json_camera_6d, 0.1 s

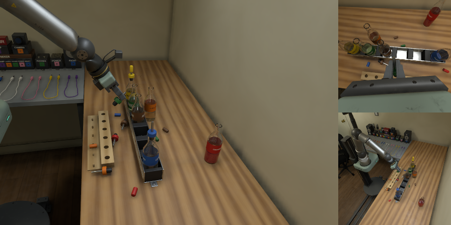R -183 -64 909, 42 61 67, 44 51 -74, 8. Base. Camera 655, 9 -84 -53
{"arm": {"position": [-0.183, -0.064, 0.909], "rotation": [0.795, -0.605, 0.053, 0.435, 0.507, -0.744], "gripper": 0.008}, "base": [0.000, 0.000, 0.000]}

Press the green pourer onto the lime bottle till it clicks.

{"arm": {"position": [-0.173, -0.110, 0.941], "rotation": [0.701, -0.706, -0.105, 0.403, 0.512, -0.759], "gripper": 0.000}, "base": [0.000, 0.000, 0.000]}
